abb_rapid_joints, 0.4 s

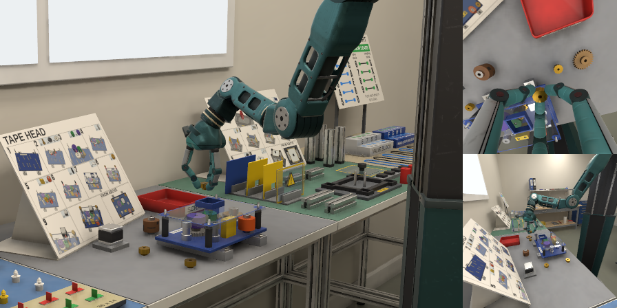R joints 54 23 81 35 -84 118, 401 -336 964, 0 -1 -100, -98 -18 0, 19, tips 0 -18 152, 15 9 151, -16 9 152. Torso joints 835. Base. Camera 201 1552 1401, 7 -98 -19, -100 -8 3
MoveAbsJ [54.0,22.8,80.6,35.4,-84.1,117.9], vmax, fine, tool0;
g_MoveTo 19.2;
Set_thumb [0.0,-17.8,151.8];
Set_index [15.4,8.9,151.5];
Set_middle [-15.7,9.1,151.9];
Set_torso [834.8];
Set_base [0.0,0.0,0.0];

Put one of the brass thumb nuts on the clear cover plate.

MoveAbsJ [55.6,23.5,85.1,40.4,-99.5,107.7], vmax, fine, tool0;
g_MoveTo 4.8;
Set_thumb [0.0,-6.4,146.1];
Set_index [2.5,1.2,144.4];
Set_middle [-1.2,0.1,143.4];
